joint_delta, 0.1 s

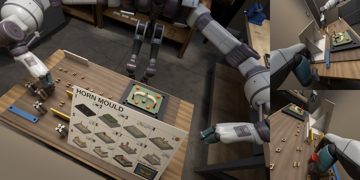R joints 122 71 -81 85 114 -65 -46, 781 -474 880, 2 2 -100, 59 81 3, 28, tips 21 24 153, 22 92 155, 9 54 93. L joints 122 40 -66 54 114 -83 -61, 930 301 956, 3 -13 -99, -26 96 -13, 8, tips 24 -38 133, 26 -79 135, 9 -54 93. Torso joints 271. Base. Camera 1135 -41 1494, -57 1 -82, -16 98 13

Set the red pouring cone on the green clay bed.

R500500500500500501500498t500503500i500497500m500500500 L500500500500500500500500t500501500i500500500m500500500 B500500500
